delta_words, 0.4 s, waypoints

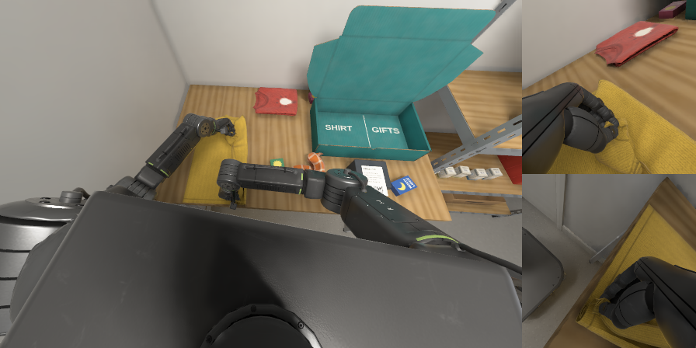R -91 643 182, 45 89 -6, -88 46 10, 0, tips 12 37 102, 16 48 105, 3 47 105, -10 41 103, -23 43 92. L -127 632 469, 33 94 -6, -19 0 -98, 0, tips 13 -40 101, 18 -49 105, 4 -49 104, -10 -45 102, -23 -47 92. Base. Camera 1468, 0 91 41, 100 0 0

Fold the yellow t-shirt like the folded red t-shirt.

R right 0t505524487i501482492m501492496r500500500l500500500 L right 16 up 15 away 1 tipaway 1 cw 8 tipleft 2t503480488i499516493m500506497r500500500l500500500
